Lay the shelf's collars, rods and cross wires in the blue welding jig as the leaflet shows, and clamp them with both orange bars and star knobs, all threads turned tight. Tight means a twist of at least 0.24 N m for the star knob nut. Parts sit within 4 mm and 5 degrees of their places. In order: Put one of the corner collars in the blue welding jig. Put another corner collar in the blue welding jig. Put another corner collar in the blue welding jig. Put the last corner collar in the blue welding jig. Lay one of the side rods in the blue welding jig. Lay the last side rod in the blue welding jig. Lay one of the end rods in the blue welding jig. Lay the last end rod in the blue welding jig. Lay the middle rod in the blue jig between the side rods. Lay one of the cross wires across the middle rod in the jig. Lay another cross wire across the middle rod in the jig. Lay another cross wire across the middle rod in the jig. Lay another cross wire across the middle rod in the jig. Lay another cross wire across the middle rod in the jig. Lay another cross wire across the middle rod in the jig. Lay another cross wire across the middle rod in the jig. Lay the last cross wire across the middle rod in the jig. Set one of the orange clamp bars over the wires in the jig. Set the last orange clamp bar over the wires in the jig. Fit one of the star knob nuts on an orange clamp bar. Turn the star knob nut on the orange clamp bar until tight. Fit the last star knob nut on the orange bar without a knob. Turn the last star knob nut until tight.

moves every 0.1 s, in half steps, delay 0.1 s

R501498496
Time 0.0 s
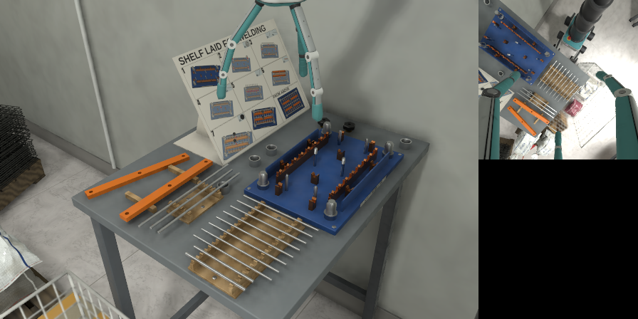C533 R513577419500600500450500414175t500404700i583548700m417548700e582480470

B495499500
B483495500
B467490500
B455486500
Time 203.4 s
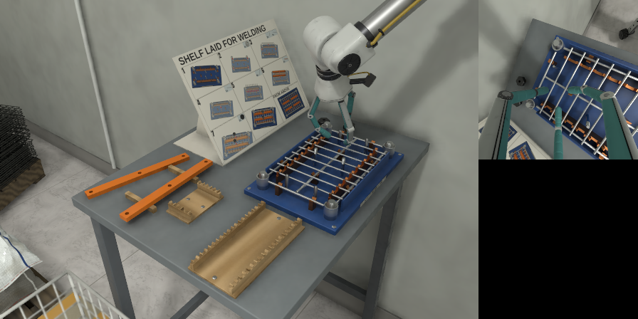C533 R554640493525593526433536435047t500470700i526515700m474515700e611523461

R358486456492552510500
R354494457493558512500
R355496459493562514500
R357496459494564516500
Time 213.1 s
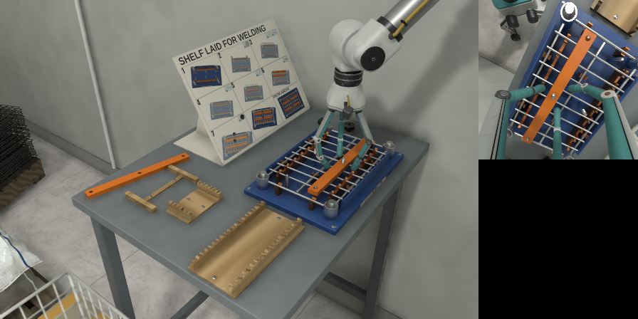C533 R554648473500600500423500564054t500464701i529515700m472515700e621512457

R501498498t500504499
hold
Rt500501499
Rt500501500m500501500
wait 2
R499482498
R498466499
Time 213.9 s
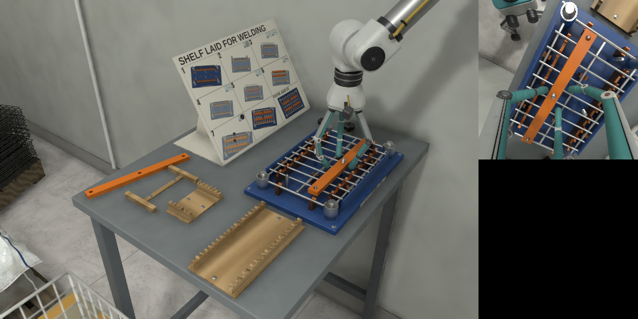C533 R554648473500600500423500564050t500469700i528515700m473516700e621512457

R485448500
R469442500
R441446503
R419456507
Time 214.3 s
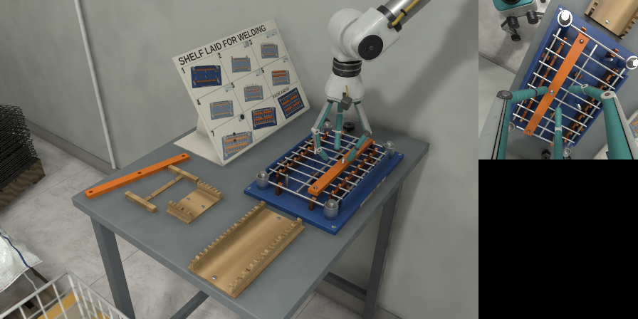C533 R551640473500600501423500564050t500469700i528515700m473516700e622511456

R403470507
R397482508498500501500e441566526
R411490507e448564522
R433494505
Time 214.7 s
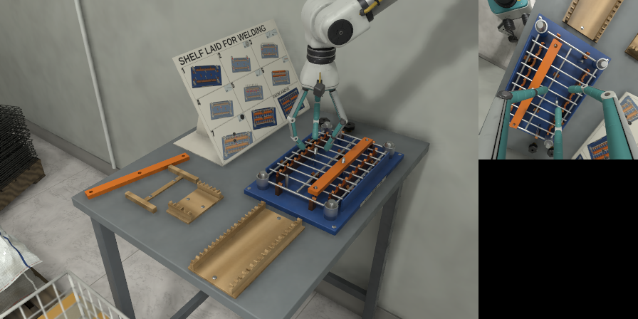C533 R534635475500600500423500564050t500469700i528515700m473516700e614520460

R463496501
hold
hold
hold
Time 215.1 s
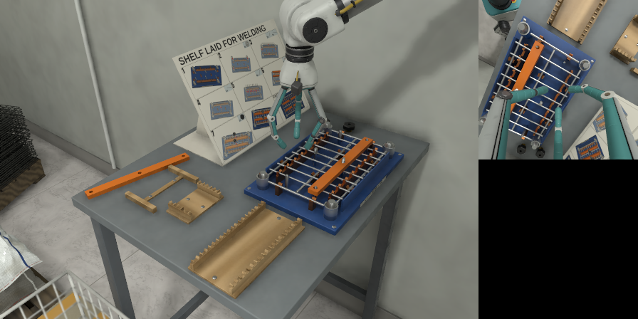C533 R528635476500600499423501564050t500469700i528515700m473516700e611523461

hold
hold
B500499501
B500493507
B500481517
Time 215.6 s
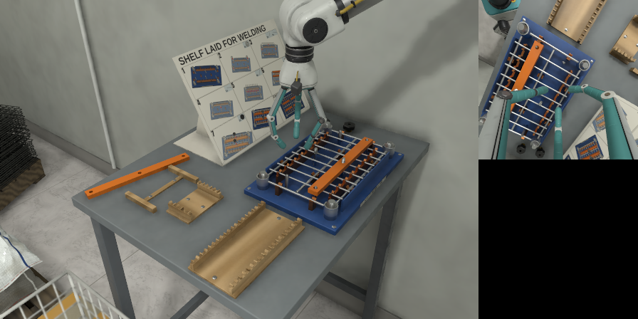C533 R527635476500600500423500564050t500469700i528515700m473516700e609523462

B501467528
B501455538
B501449543
B502449544
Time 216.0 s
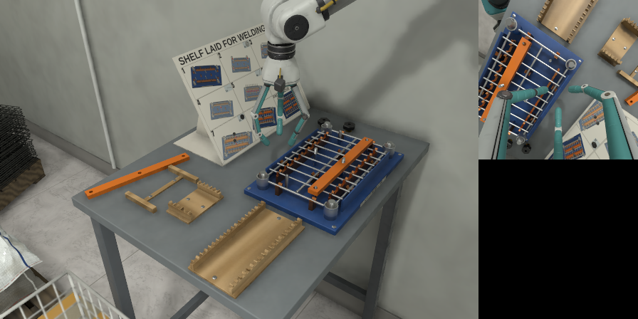C533 R512634481500600500418500557050t500469700i528515700m473516700e593523477

B502454541
B501463534
B501475524
B501489512
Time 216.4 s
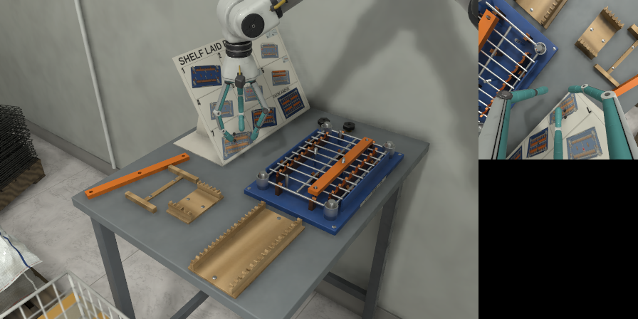C533 R492637490501600499412501547050t500469700i528515700m473516700e576523491

hold
hold
hold
hold
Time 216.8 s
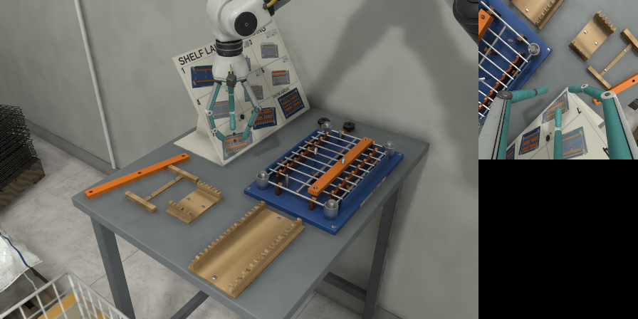C533 R491634487500600500411500546050t500469700i528515700m473516700e576522491

hold
R500504506
hold
hold
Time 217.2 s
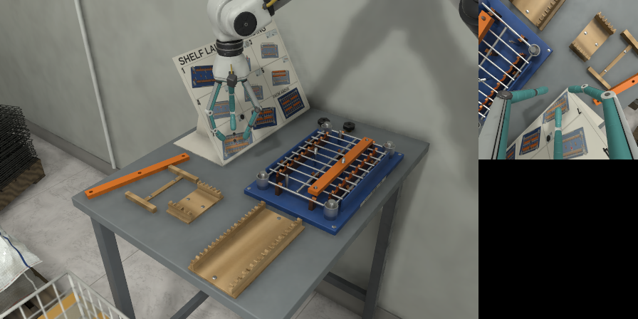C533 R491635488500600500411500546050t500469700i528515700m473516700e575523491

hold
hold
R509500481500502500500t500501500i498500500m501499500
R513504463500504500500
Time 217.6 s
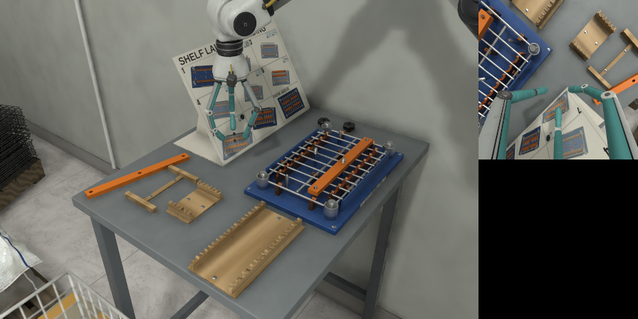C533 R491635488500600500411500546050t500469700i528515700m473516700e575523491

R503508450500506500500
R481510445500510500500
R443510455500514500500
R408510470500518500500
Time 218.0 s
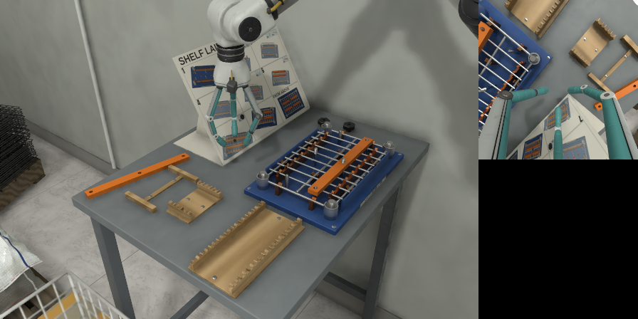C533 R490637481500600500413500550048t500470700i526515700m474515700e572526491

R375508489500524500500
R354506501501530502500
R341504510501534502500
R340504513502534501500
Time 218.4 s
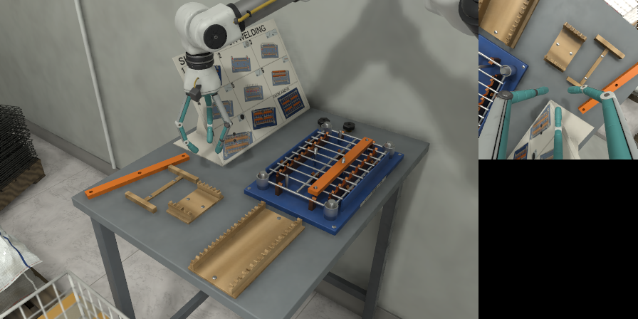C533 R468639479500600499422501562047t500470700i526515700m474515700e554544488

R342506514502532501500e360612415
R353510514502530501500e353590396
R373524511502526501500e361566386
R399538508502520501500
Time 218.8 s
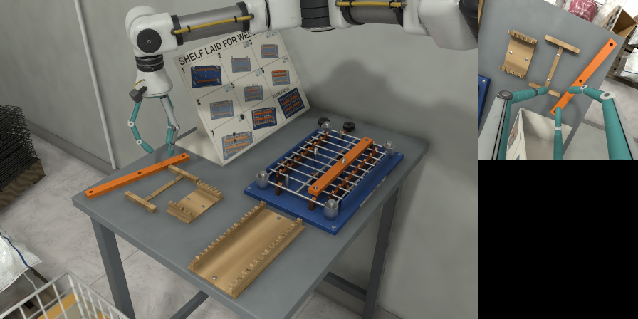C533 R441641482501600498435502576047t500470700i526515700m474515700e530561472

R437548504504514501500
R466548505505508503500
R488534503505504503500
hold
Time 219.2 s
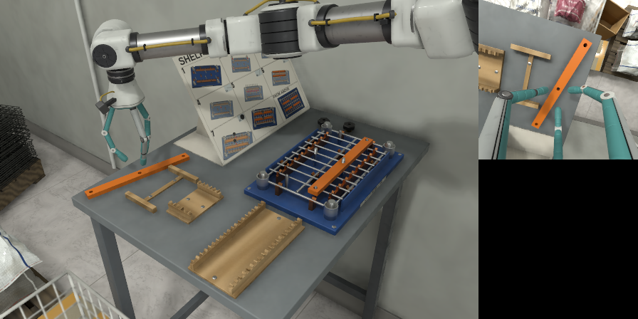C533 R429649483501600499441501581047t500470700i526515700m474515700e519566460

hold
hold
hold
R505508497
